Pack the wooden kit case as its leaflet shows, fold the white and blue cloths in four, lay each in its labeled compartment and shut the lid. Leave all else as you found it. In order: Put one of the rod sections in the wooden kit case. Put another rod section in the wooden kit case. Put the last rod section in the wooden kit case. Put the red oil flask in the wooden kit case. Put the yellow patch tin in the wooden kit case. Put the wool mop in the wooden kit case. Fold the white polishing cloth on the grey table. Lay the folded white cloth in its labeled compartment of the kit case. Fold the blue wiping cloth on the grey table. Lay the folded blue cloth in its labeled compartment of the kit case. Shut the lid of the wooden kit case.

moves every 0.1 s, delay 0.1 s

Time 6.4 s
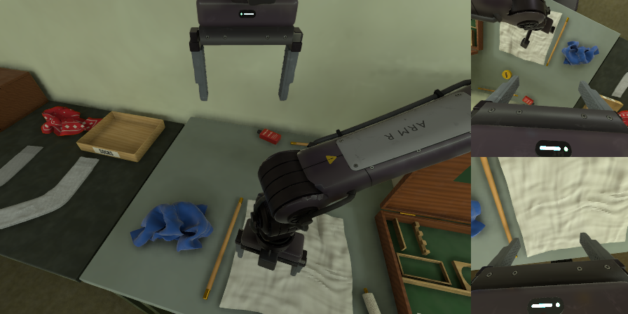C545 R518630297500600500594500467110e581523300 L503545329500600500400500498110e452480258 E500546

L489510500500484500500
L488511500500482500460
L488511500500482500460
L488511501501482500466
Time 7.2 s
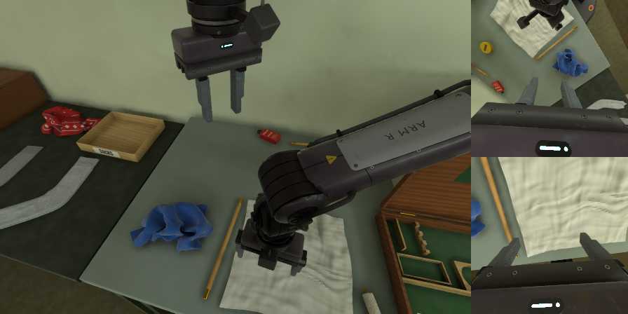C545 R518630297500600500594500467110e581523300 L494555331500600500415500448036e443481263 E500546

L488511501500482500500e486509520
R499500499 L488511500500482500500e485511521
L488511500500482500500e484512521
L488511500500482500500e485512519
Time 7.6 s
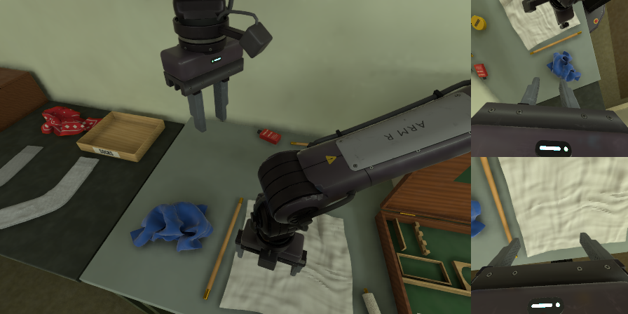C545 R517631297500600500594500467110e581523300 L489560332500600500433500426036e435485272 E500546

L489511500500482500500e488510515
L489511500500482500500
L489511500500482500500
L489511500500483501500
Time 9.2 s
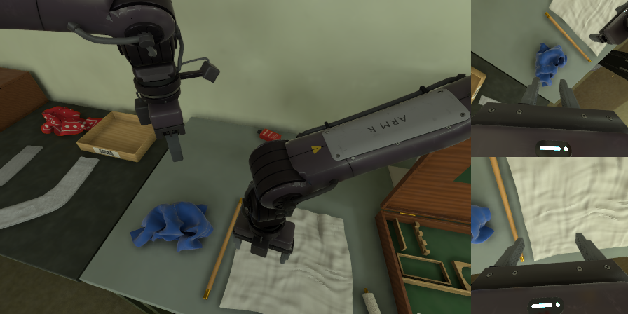C545 R512631308500600500594500467080e575525302 L469580335500600500537500407036e415498282 E500546

R477500543500500500463e473503507 L488511500500482500500
R479500540e473503506 L489510500500482500500
R482500535501500501500e475505505 L490511500500482500500
R487500525 L490511500500482500500
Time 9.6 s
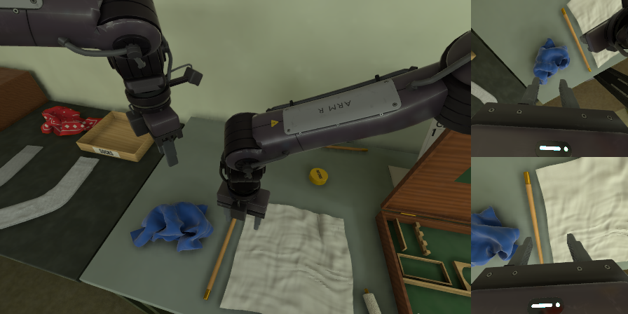C545 R503631326500600499594499467049e564527305 L464586336500600500562500421036e411502283 E500546

R492500516 L490510500500484500500
R497499508 L494505499500490500500
L499501499
R501499498
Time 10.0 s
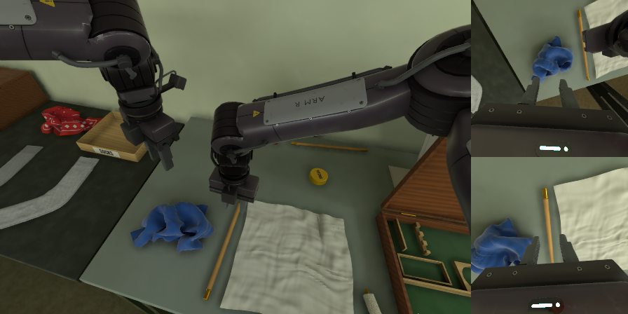C545 R500632333500600499594500467036e561527305 L461589336500600499576499435036e408505284 E500546

hold
R501500499
hold
L501499498
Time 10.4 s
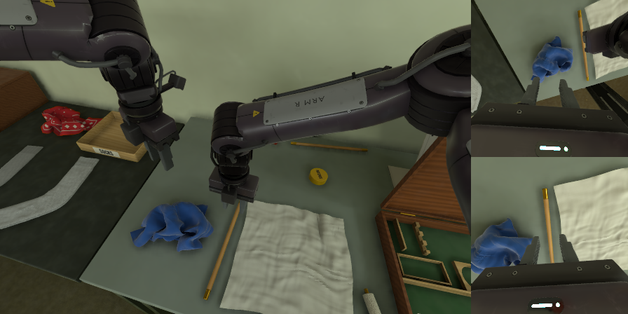C545 R500632333500600500594500467036e561527305 L461589336500600499576499435036e408504284 E500546

R501499498
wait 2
L501499498
hold
L499502499500496500500
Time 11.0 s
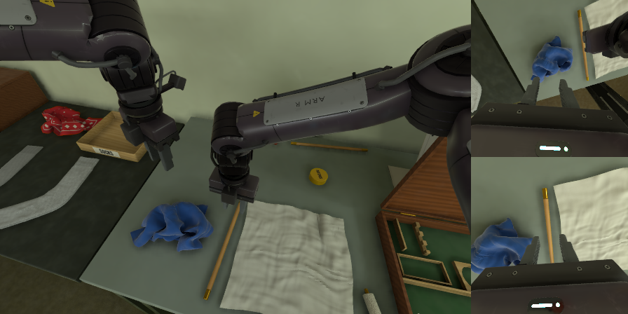C545 R500632333500600500594500467036e561527305 L461589336500600499576499435036e408504284 E500546

L494506500500488500500
L490510500500483500500e496505502
L489511501501482501500
L489511501501482501500
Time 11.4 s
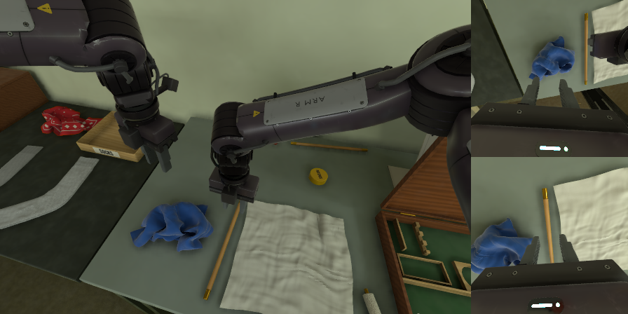C545 R500632333500600500594500467036e561527305 L458593337500600499587500450036e406507284 E500546

L490511500500482500500
L490511500500482500500
L489511501500482500500
L490510500500482500500
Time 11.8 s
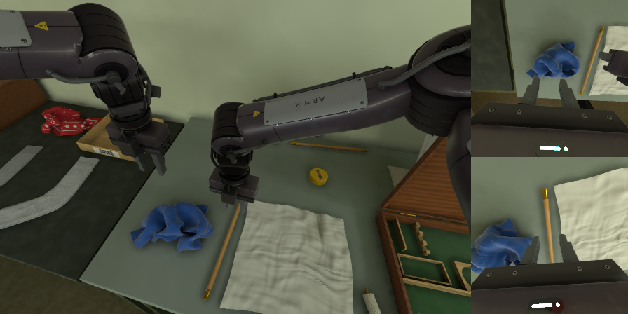C545 R500632333500600500594500467036e561527305 L453598338500600500597500476036e402511285 E500546

L490510500500482500500
L490511500500482500500
L490511501500482501500
L490511501500482501500
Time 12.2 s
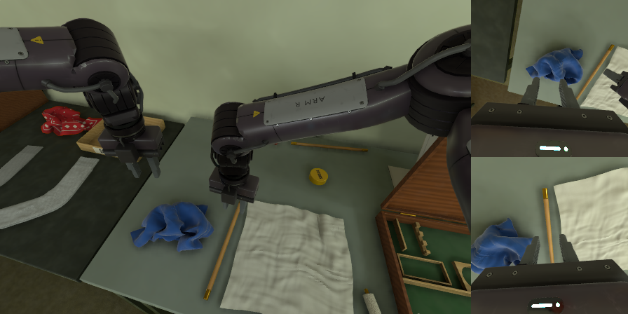C545 R500632333500600500594500467036e561527306 L448603338500600499600500504036e399515285 E500546

L490510501501482500500
L490510500501482500500e495506500
L490510500500482500500
L489511500500482500500
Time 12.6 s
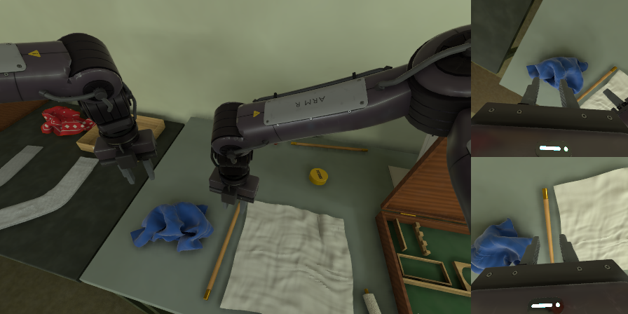C545 R500632333500600500594500467036e561527305 L443608339500600500595500531036e396518284 E500546

L490511501500482500500
L490510501500482500500
L490511500500482501500
L490511500500482501500
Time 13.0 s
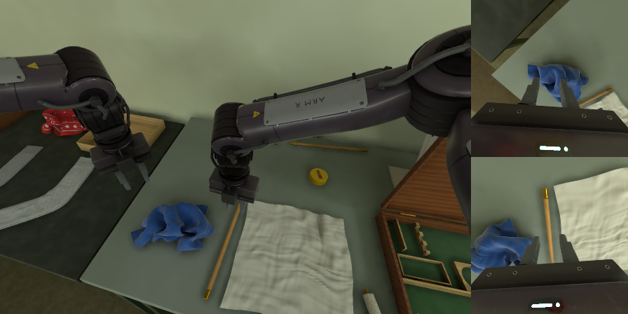C545 R500632333500600500594500467036e561527305 L438613340500600499583500556036e393522284 E500546

L490510500500482500500
L489510501501482500500
L490510501501482500500
L490511500500482500500e500505502
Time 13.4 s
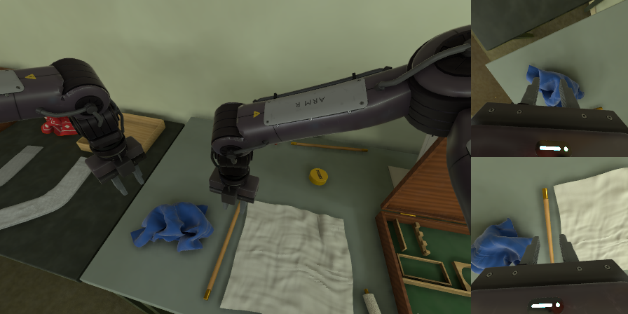C545 R500632333500600500594500467036e561527305 L433619341500600500564500577036e390527284 E500546

L490511501500482500500
L490510501500482501500
L490510500500482501500
L490510500500482500500
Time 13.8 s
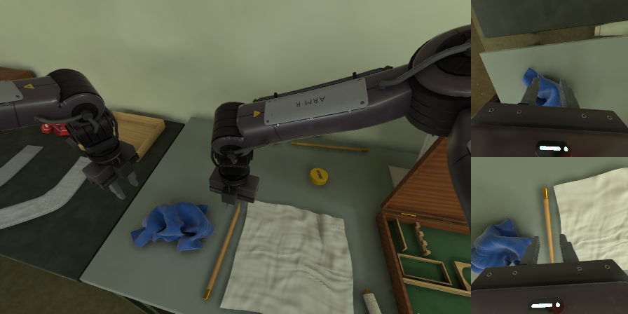C545 R500632333500600500594500467036e561527305 L428624342500600500540500592036e389529283 E500546

L489511501500482500500
L490510500500483500500
L491509500501484500500
L493507500501487500500
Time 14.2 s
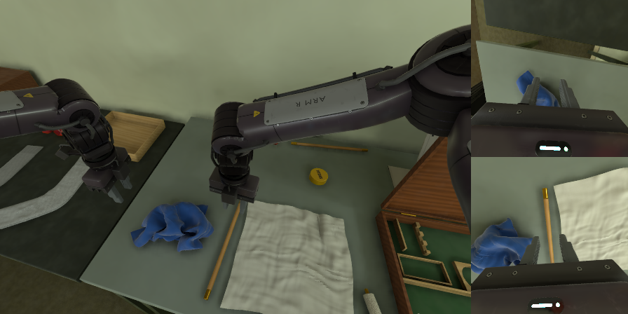C545 R500632333500600500594500467036e561527305 L423628342500600499514500599036e387533283 E500546

L496505500500491500500
L498502499500495500500
L500500499
hold
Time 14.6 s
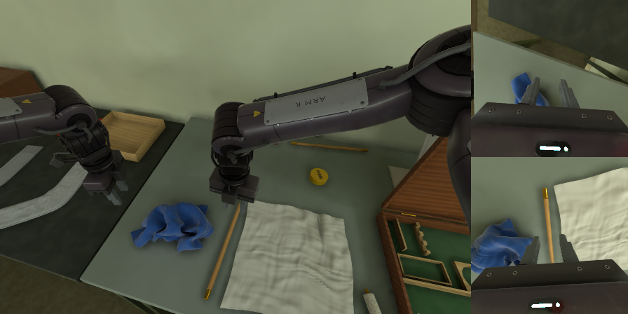C545 R500632333500600500594500467036e561527305 L421631343500600500502500600036e387534282 E500546

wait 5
R502499498
hold
R501499499
hold
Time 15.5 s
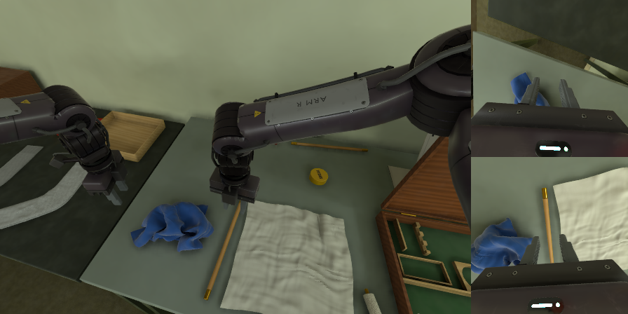C545 R500632332500600500594500467036e562527305 L421631343500600500502500600036e387534283 E500546

R499504496
R497512491
R496521487
R494530484
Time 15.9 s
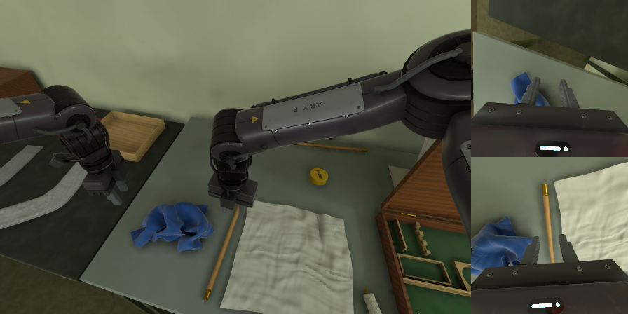C545 R499637330500600500594500467036e560530307 L421631343500600500502500600036e387534283 E500546

R494532486
R497528492
R500522496
R501518498
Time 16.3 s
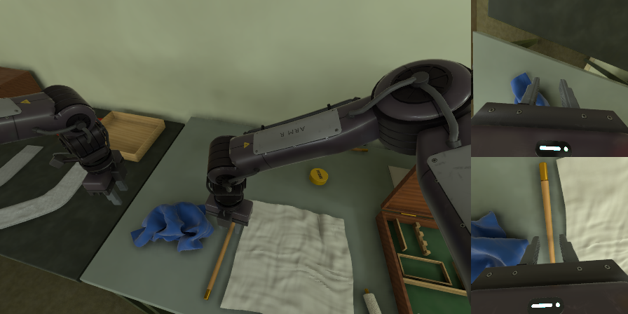C545 R497650326500600499594500467036e557539308 L421631343500600500502500600036e387534282 E500546

R502511499
R501504499
R501500499501500500500
hold
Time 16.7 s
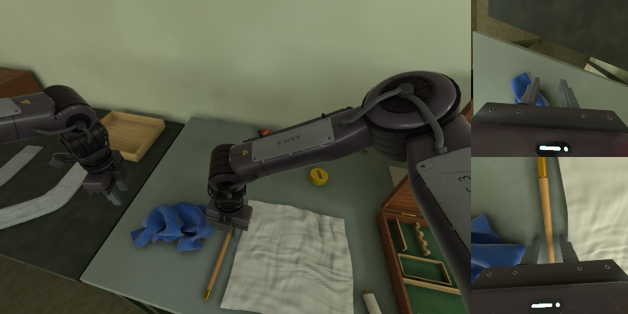C545 R497653326500600500594500467036e556541309 L421631343500600500502500600036e387534282 E500546

R501499499500500500472
hold
hold
hold
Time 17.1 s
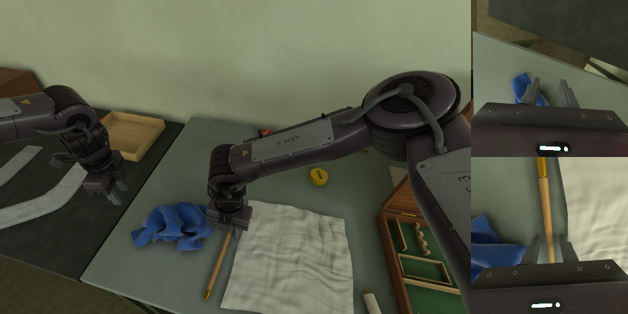C545 R497653326500600500594500467035e556541309 L421631343500600500502500600036e387534282 E500546

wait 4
R501499499500500500496
R501499499500500500504
hold
hold
hold
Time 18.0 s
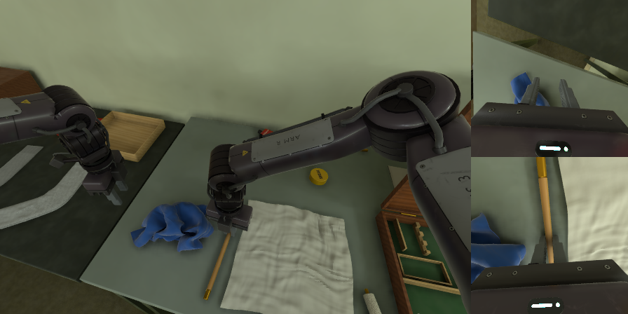C545 R497653326500600500594500467011e556541309 L421631343500600500502500600036e387534282 E500546

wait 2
R501490499e499493499
R501478498e500483497
R501465496500497500500e506479496
R501458492500495500500e509475494
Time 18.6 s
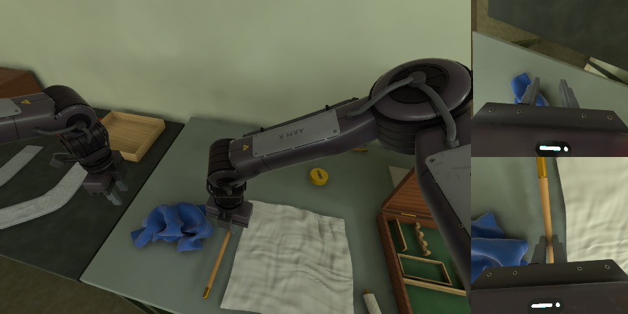C545 R497644325500600500595500469011e558534307 L421631343500600500502500600036e387534282 E500546

R503461486500490500500
R504468481500486500500
R504476479500484500500
R504481479500483500500
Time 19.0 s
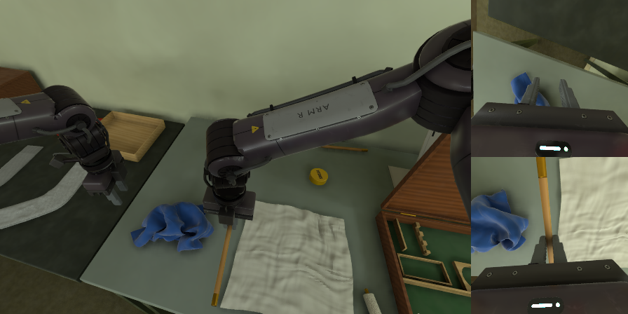C545 R498630318500600501599500487011e562524304 L421631343500600500502500600036e387534283 E500546

R504484479500483500500
R504484479500484500500
R504484479500484500500
R504484479500483500500
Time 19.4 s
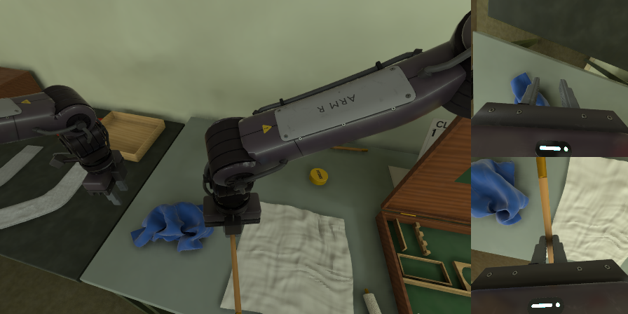C545 R499623309500600501599500513011e565518301 L421631343500600500502500600036e387534283 E500546

R504484478499483500500e503485492
R504484478499484500500
R504485481500486500500
R503487483500487500500
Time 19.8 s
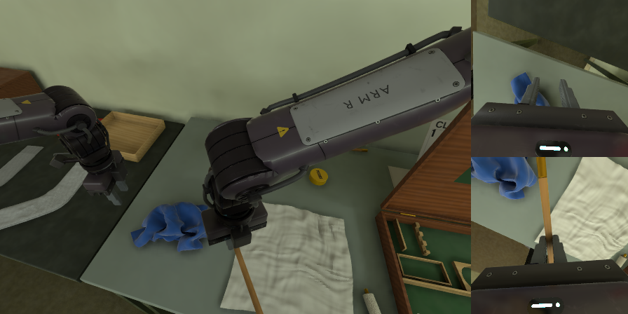C545 R500616301500600501593500537011e567512298 L421631343500600500502500600036e387534283 E500546

R503491487500490500500
R502494492500494500500
R501497496
R501498498
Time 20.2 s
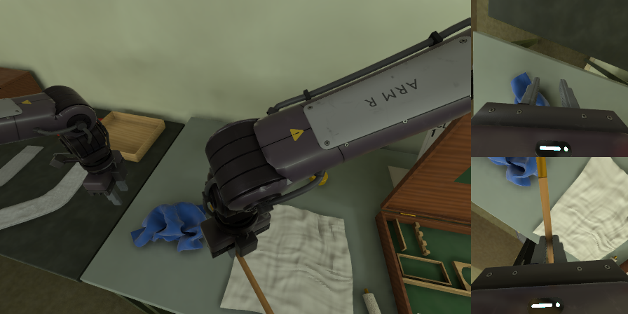C545 R501613297500600501589500546011e567510296 L421631343500600500502500600036e387534283 E500546

hold
hold
hold
B500496500
B499490501
